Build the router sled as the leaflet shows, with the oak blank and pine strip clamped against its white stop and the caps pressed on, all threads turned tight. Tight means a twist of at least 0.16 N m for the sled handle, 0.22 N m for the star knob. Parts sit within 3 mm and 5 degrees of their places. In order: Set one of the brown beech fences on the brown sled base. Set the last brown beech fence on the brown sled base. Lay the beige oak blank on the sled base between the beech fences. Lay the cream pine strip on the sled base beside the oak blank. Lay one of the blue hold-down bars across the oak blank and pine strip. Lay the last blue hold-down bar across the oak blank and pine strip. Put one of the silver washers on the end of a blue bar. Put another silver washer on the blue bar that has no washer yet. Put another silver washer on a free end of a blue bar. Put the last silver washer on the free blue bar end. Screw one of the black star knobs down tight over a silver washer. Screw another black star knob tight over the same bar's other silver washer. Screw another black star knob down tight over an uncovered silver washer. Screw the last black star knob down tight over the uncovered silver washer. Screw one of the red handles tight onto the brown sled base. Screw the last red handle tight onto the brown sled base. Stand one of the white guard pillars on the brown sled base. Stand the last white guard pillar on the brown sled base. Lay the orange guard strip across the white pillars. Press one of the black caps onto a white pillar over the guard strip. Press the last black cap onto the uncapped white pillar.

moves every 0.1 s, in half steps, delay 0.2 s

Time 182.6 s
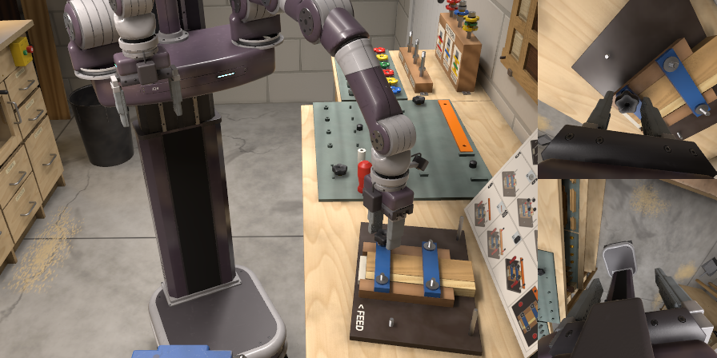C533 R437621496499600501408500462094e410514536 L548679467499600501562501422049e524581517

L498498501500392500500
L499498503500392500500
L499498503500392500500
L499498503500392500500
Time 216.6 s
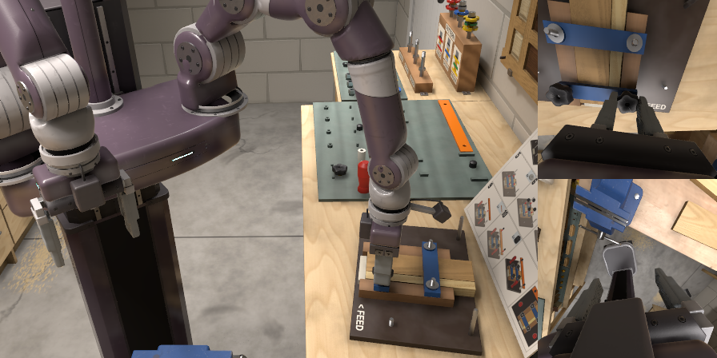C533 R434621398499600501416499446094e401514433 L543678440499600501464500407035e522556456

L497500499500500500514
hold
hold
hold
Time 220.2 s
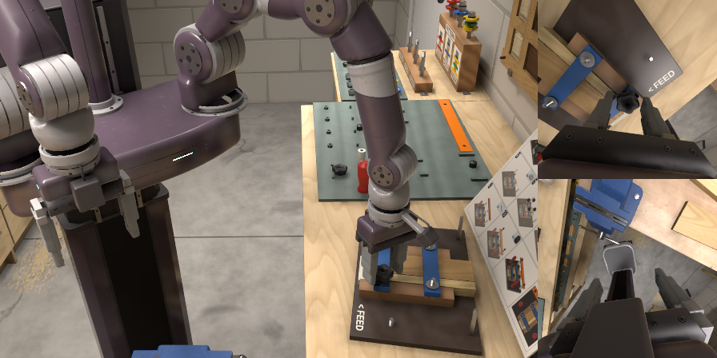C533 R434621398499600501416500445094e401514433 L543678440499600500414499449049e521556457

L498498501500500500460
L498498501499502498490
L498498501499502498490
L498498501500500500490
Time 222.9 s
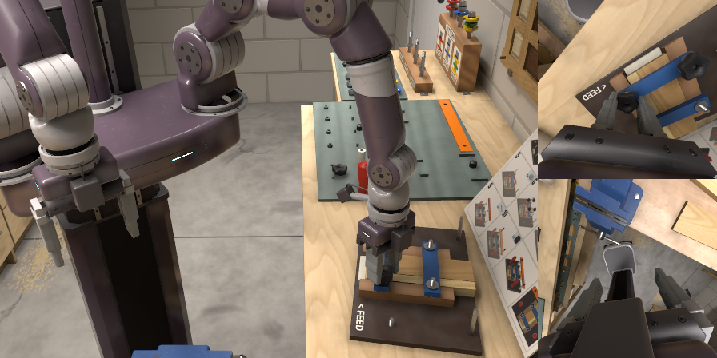C533 R434621398499600501416500445094e401514433 L543678440499600500591500541035e521556457

L499500498500612500500
L499500498500614500500
L497500499500614500500
L497500499500614500500
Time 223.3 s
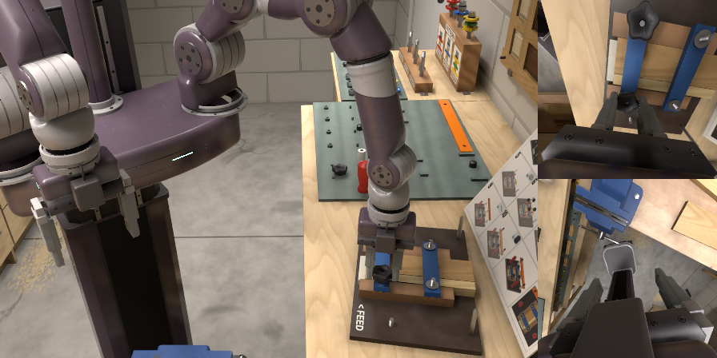C533 R434621398499600501416499445094e401514433 L543678440499600500590501457035e521557457

L497500499500612500500
L497500499500612500500
L497500499500610500500
L497500499500594500500
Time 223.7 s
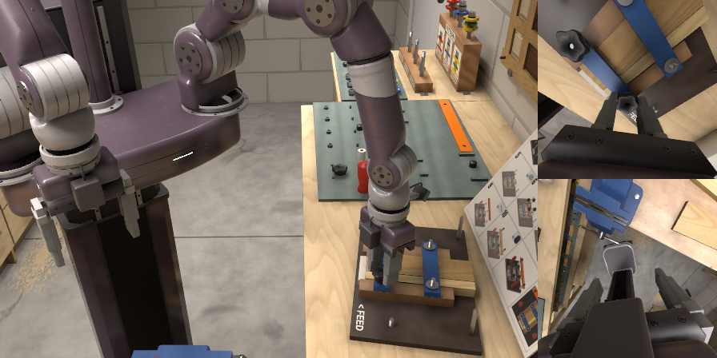C533 R434621398499600501416499445094e401514433 L543678440499600500527500404035e522557457

L497500499500572500500
L498500501500540500500
L498500501500514500500
hold
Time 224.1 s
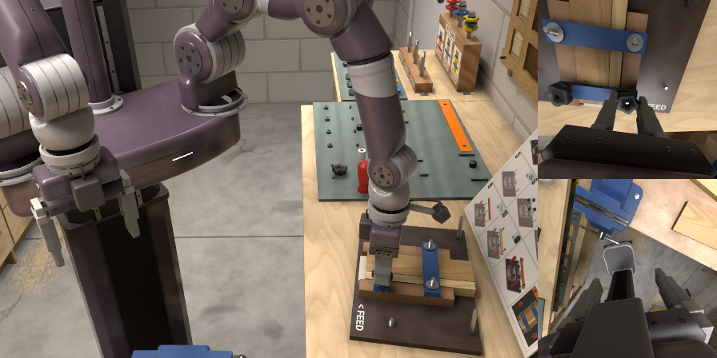C533 R434621398499600501416499446094e401514433 L543678440499600500465500406035e522557457

hold
L497500499500500500514
hold
L498500501
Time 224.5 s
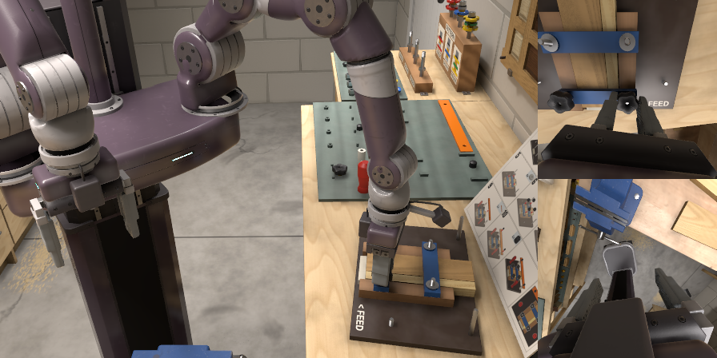C533 R434621398499600501416500446094e401514433 L543678440499600500462500408036e521557457

hold
L496498502500494500500
L498496501500470500500
L498496501500442500500
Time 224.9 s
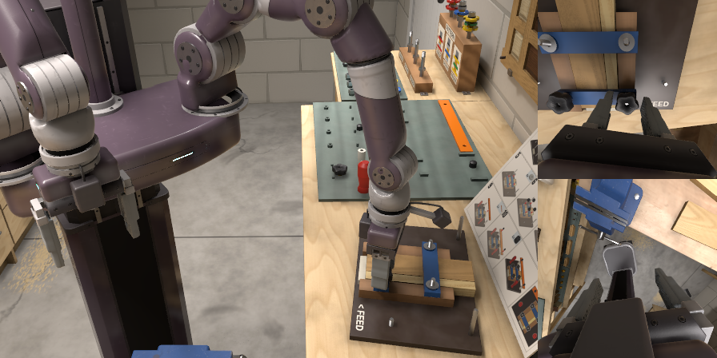C533 R434621398499600501416500446094e401514433 L543679440499600500462500407049e522557456

L498498501500416500500
L498498501500398500500
L498498501500390500500
L498498501500386500500
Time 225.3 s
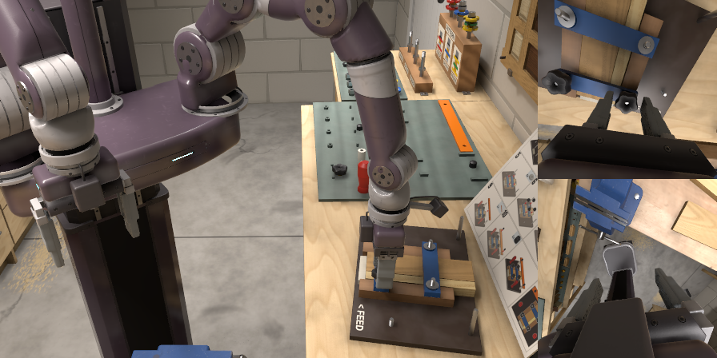C533 R434621398499600501416500445094e401514433 L543679440499600500511500401049e522557457

L498498501500388500500
L498498501500388500500
L498498501500386500500
L498498501500388500500
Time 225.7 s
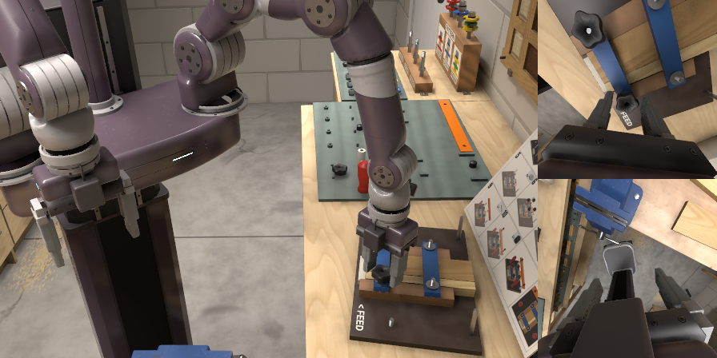C533 R434621398499600501416500445094e401514433 L543678440499600500582501443049e522557457

L498498501500388500500
L498498501501386502500
L496498502501388502500
L498498501500388500500
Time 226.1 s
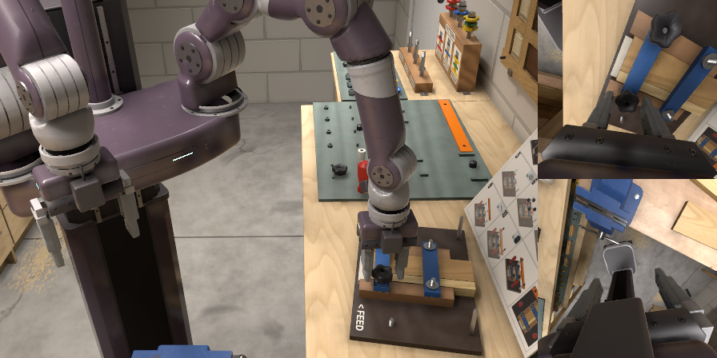C533 R434621398499600501416500445094e401514433 L543678440499600500597501526049e522557456

L498498501500386500500
L498498501500388500500
L498498501500386500500
L498498501500388500500
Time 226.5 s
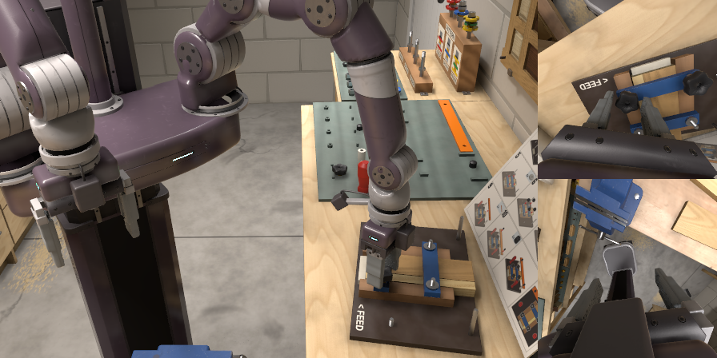C533 R434621398499600501416500445094e401514433 L543678440499600500544500590049e522557456

L498498501500388500500
L498498501500388500500
L498498501500388500500
L498498501500386500500
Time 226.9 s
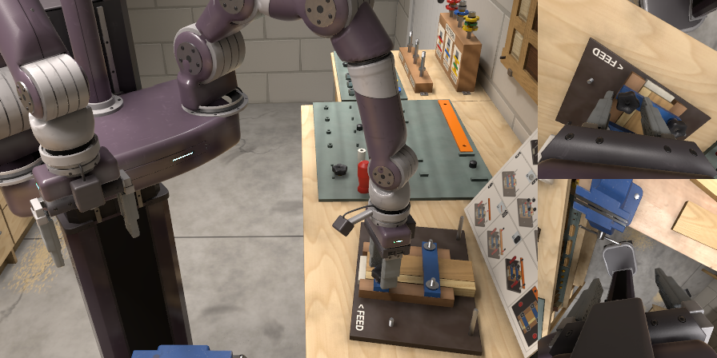C533 R434621398499600501416500445094e401514433 L543678440499600500461499592049e522557456

L498498501499386498500
L498498501501388497500
L498498501500388500500
L498498501500390500500
